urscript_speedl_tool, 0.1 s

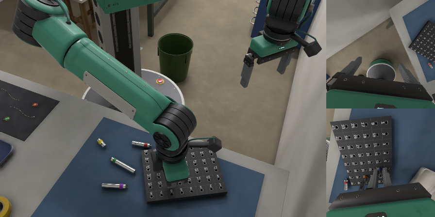R 27 685 374, 0 100 0, 23 0 -97, 14. L 271 550 605, 0 100 0, -90 0 -44, 110. Camera 729, 1 75 66, 100 -1 0

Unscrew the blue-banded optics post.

speedl(in_tool([0.000, 0.000, 0.000, 0.00, 0.00, 0.00]), a=5) # right
rq_move(255) # right
speedl(in_tool([0.000, 0.000, 0.000, 0.00, 0.00, 0.00]), a=5) # left
rq_move(0) # left
